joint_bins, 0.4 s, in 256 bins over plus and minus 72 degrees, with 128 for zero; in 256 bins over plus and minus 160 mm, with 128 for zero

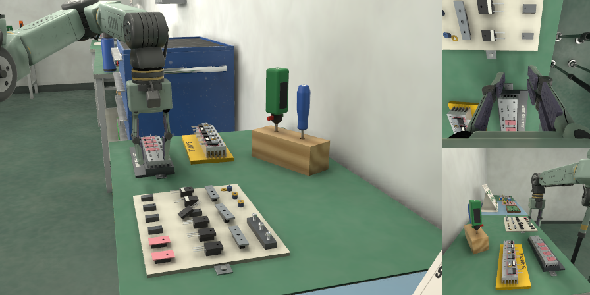R joints -62 104 82 136 74 85 13, 549 -45 842, 0 1 -100, -100 -4 0, 41. Torso joints 596. Base. Camera 499 -941 1130, 20 93 -30, 98 -22 -1

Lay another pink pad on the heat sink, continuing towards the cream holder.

157 131 132 122 128 125 106 87 128 128 128 128
